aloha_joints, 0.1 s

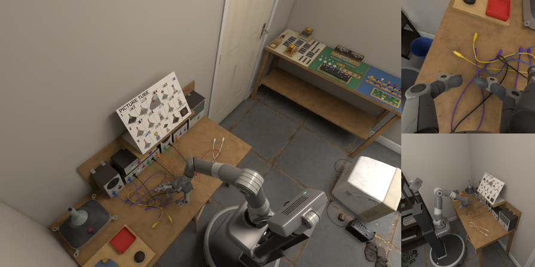R joints -48 17 -43 122 42 71 -65, 485 244 71, -1 62 -78, 98 17 12, 21, tips 0 -23 158, 30 124 157, 0 21 160, -30 125 157. Torso joints 533. Camera 117 593 1460, 33 -49 -81, -77 -63 7
[-0.843, 0.301, -0.754, 2.123, 0.728, 1.240, -1.126, 0.14, 0.000, -0.023, 0.158, 0.030, 0.124, 0.157, 0.000, 0.021, 0.160, -0.030, 0.125, 0.157, 0.533]

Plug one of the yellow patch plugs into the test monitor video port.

[-0.946, 0.281, -0.759, 2.149, 0.849, 1.112, -0.975, 0.14, 0.000, -0.024, 0.158, 0.030, 0.124, 0.157, 0.000, 0.021, 0.160, -0.030, 0.126, 0.156, 0.533]
